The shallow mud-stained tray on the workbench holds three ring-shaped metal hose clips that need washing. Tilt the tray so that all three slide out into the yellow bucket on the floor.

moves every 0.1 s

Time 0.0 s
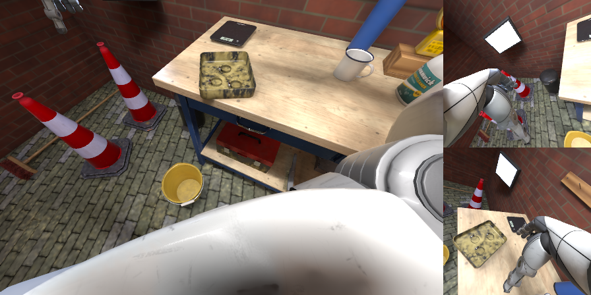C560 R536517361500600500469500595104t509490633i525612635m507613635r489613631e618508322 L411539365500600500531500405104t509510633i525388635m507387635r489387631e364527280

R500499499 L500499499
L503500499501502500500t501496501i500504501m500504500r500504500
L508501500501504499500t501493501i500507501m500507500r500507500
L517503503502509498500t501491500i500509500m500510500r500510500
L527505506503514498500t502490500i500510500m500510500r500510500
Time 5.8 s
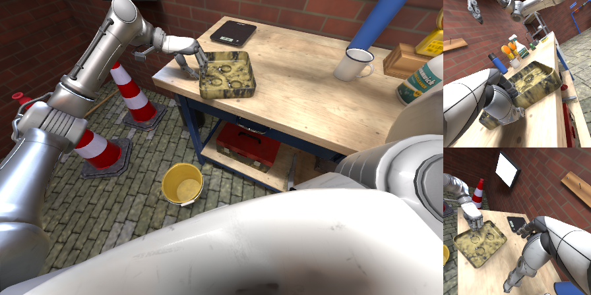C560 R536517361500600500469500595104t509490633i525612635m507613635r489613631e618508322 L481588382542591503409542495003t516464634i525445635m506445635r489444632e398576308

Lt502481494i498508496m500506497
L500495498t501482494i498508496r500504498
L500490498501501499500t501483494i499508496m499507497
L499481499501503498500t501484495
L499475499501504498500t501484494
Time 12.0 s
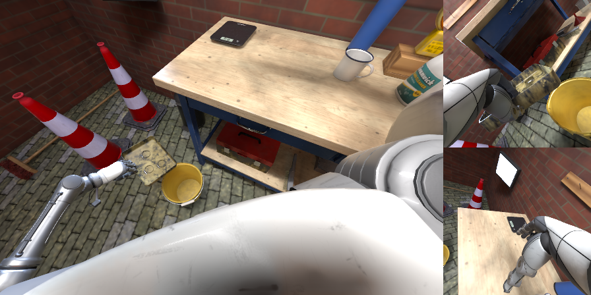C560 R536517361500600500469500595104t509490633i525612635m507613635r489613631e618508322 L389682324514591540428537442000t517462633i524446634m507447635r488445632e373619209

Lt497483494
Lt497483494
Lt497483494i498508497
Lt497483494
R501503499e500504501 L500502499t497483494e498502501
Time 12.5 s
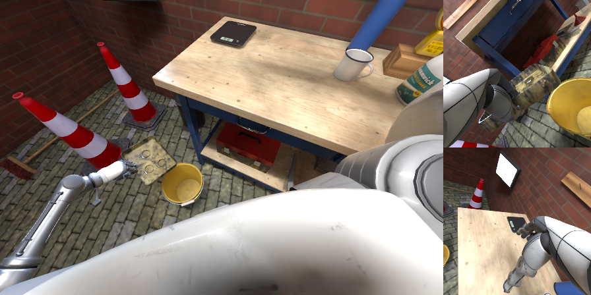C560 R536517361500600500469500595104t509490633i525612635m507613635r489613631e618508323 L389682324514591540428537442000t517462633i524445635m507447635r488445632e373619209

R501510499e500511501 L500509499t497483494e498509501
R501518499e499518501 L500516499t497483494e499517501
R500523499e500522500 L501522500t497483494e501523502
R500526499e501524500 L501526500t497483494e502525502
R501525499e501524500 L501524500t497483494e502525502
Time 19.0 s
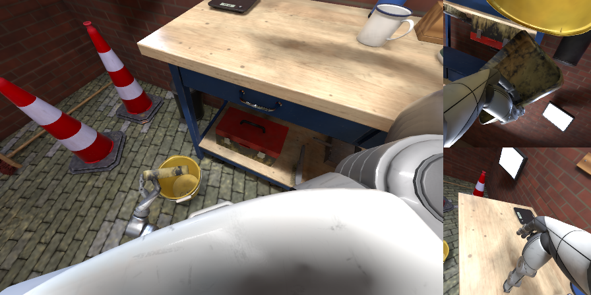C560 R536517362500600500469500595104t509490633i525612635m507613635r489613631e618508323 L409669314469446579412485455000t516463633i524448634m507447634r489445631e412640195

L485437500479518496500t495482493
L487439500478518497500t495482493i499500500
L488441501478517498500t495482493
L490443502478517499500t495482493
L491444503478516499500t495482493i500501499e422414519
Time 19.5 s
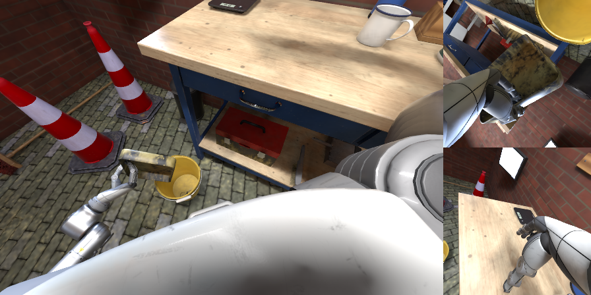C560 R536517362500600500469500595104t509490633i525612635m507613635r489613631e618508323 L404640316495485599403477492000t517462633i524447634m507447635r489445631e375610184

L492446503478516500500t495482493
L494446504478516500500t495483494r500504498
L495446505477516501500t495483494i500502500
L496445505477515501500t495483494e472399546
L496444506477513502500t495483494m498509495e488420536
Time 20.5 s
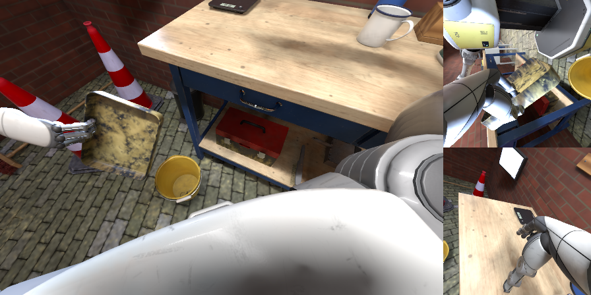C560 R536517361500600500469500595104t509490633i525612635m507613635r489613631e618508323 L405587320533566568413493549000t517461633i524446635m507446635r489444631e346538218

L513445512472505503500t494484494m499510495
L517445513472502502500t494484494
L522447515472499500500t494484494m500509495
L527450517473497499500t494484495
L532455520474494497500t494484494
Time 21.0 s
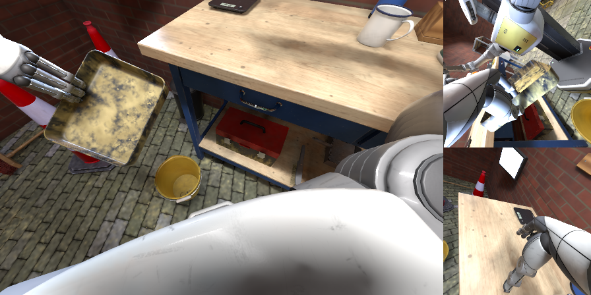C560 R536517361500600500469500595104t509490633i525612635m507613635r489613631e618508322 L415562326531591528413516547000t517461633i524445635m506446636r489444631e349533247

L536459523474491496500t494484494
L541463526476488495500t494484494i499506498e521486552
L546469530480487495500t494484494r500503499
L549475533484487495500t493484494i499507497m499509495
L550480536488488495500t493484494
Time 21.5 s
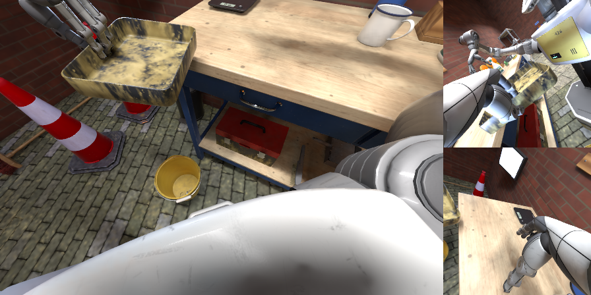C560 R536517361500600500469500595104t509490633i525612635m507613635r489613631e618508322 L438545340536593499408535518000t517461633i525445635m506447635r489446631e359527273

L550486538493490496500t493484494
L549489539498491498500t493484494
L548493540501492499500t493484494
L547495542502494499500t493484494
L545498544502496499500t493484494
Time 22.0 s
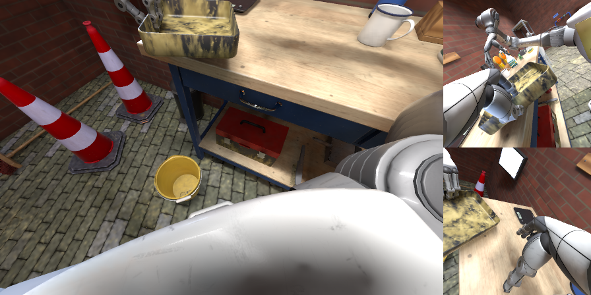C560 R536517361500600500469500595104t509490633i525612635m507613635r489613631e618508322 L463541362537593499407537505000t517461633i525445635m505447635r489446631e376524294

L544500546502496499500t493484494
L541505545t493484494
L537511541t493484494
R499499498 L525520529t493484494
L511526514t493484494i498508497
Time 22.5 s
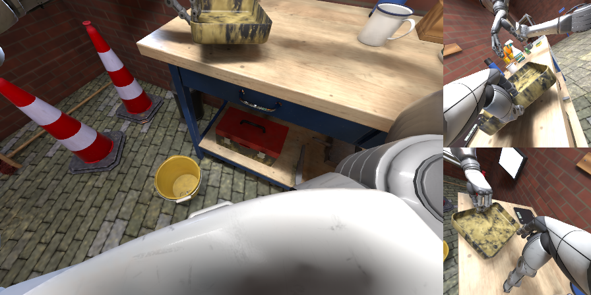C560 R536517361500600500469500595104t509490633i525612635m507613635r489613631e617508322 L481547381537593500407537502000t517461633i525445635m505447635r489446631e399526311

L501527504t493484494
L499523500501499499500t493484494r500501500
L499517499t493484494
L500513499t493484494
L499507498t493484494r500502499
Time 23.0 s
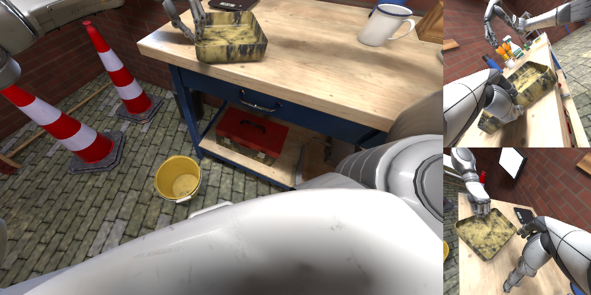C560 R536517361500600500469500595104t509490633i525612635m507613635r489613631e618508322 L482558382538593501407538502000t517461633i525445635m505447635r489446631e398533312

Lt493484494
Lt493484494
Lt493484494r500501500
Lt493484494
Lt493484494
Lt493484494
L499499498t493484494i498508496
Lt493484494
Lt493484494
Lt493484494
Lt493484494i499509497
L499499499t495490497i499506498m500505497
L499500499t499498499i500501499m500501499r500501500
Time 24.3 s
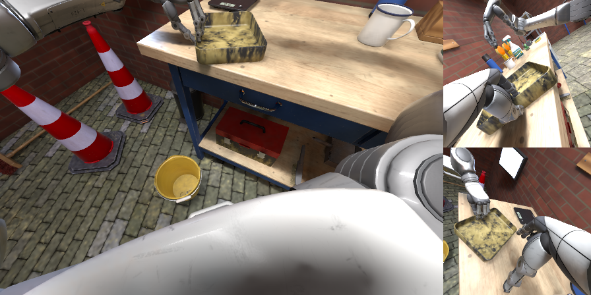C560 R536517361500600500469500595104t509490633i525612635m507613635r489613631e618508322 L482558382538593501407538502000t517461633i524445635m505447635r489447631e397533312

L499500498t500501500i499500500m500499500r500499500
L499499498i500499500
Li500499500m500499500r500498500
L500497499t500501500r500498500
L500493499t499504500i500496500m500496500r500496500
L499487498t499509500i500490500m500490500r500490500
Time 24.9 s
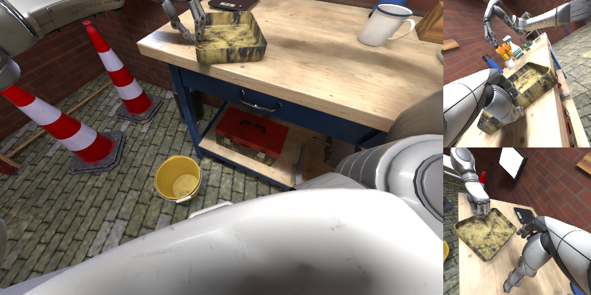C560 R536517361500600500469500595104t509490633i525612635m507613635r489613631e618508322 L482557382538592501408538502004t516464633i524442635m505444635r489444631e398533312

L498479498t498511500i500486500m500485500r500489500
L496469498t498511500i500486500m501484500r500486500
L492462498t498511500i500487500m501485500r500489500
L483457499t498511500i501488500m501487500r500488500
L475457499i501491500m501491500r500488500
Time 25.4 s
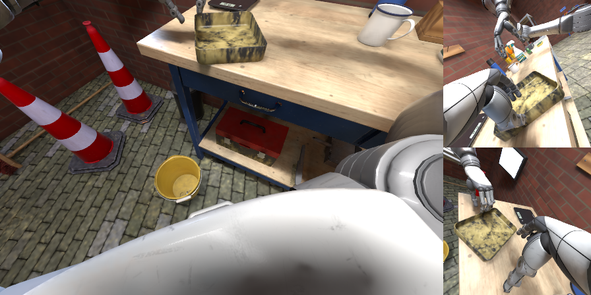C560 R536517361500600500469500595104t509490633i525612635m507613635r489613631e618508322 L478541382538592501408538502044t513481634i525421635m506421635r489425631e399525311

L468461499
L464467499t500500501
L463474499t500498500
L468480499t500497500
L477488499
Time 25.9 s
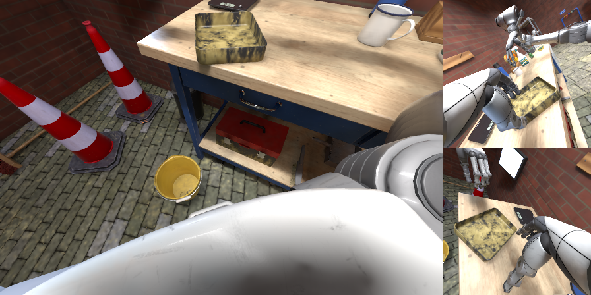C560 R536517361500600500469500595104t509490633i525612635m507613635r489613631e618508322 L461525382538592501408538502050t513483634i525416635m507416635r489416631e398518308

L487493498
L494497498
hold
hold
hold
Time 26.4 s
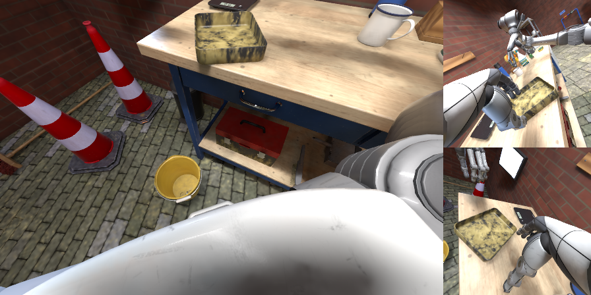C560 R536517361500600500469500595104t509490633i525612635m507613635r489613631e618508322 L457524382538592501408538502050t513482634i525416635m507416635r489416631e398517308

hold
hold
L500500498
hold
hold
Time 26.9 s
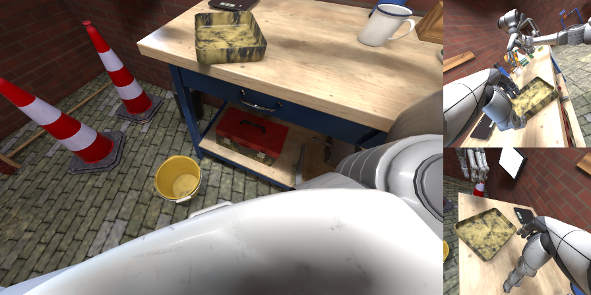C560 R536517361500600500469500595104t509490633i525612635m507613635r489613631e618508322 L457524382538592501408538502050t513482634i525416635m507416635r489416631e398517308

done
